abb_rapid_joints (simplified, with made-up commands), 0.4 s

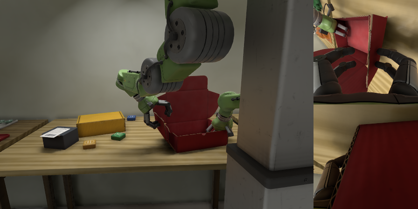R joints -19 -38 64 52 -3 -61 -49, 483 -127 10, 51 -10 -86, -1 99 -12, 6, tips 18 -9 131, 18 12 127, -18 13 129, -18 -8 130. L joints 18 -28 77 41 80 -120 -58, 457 158 130, 8 -63 -77, -9 77 -64, 46, tips 18 31 131, 18 -31 130, -18 -30 131, -18 30 131. Torso joints 767. Base. Camera -373 316 402, 96 -15 -23, -16 -99 -3
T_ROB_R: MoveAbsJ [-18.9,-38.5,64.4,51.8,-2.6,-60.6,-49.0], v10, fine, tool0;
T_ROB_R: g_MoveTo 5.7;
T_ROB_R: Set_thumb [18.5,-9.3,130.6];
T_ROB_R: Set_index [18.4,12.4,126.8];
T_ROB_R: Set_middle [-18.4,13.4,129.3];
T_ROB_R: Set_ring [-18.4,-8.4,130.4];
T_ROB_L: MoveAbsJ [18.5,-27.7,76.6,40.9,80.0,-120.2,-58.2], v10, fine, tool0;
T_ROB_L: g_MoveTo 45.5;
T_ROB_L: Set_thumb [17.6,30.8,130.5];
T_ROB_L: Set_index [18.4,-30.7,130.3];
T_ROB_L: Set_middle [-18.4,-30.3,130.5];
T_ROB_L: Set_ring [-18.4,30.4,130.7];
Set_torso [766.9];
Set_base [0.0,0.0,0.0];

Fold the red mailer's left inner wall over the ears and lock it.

T_ROB_R: MoveAbsJ [-19.0,-38.1,63.7,51.5,-3.4,-59.9,-48.8], v10, fine, tool0;
T_ROB_R: g_MoveTo 0.0;
T_ROB_R: Set_thumb [18.5,-3.5,127.1];
T_ROB_R: Set_index [18.4,8.5,127.3];
T_ROB_R: Set_middle [-18.4,9.1,127.2];
T_ROB_R: Set_ring [-18.4,-0.2,125.9];
T_ROB_L: MoveAbsJ [13.7,-30.6,80.8,43.1,78.1,-119.8,-52.5], v80, fine, tool0;
T_ROB_L: g_MoveTo 45.1;
T_ROB_L: Set_thumb [18.5,29.8,130.6];
T_ROB_L: Set_index [18.4,-30.8,130.2];
T_ROB_L: Set_middle [-18.4,-30.9,130.5];
T_ROB_L: Set_ring [-18.4,30.5,130.3];
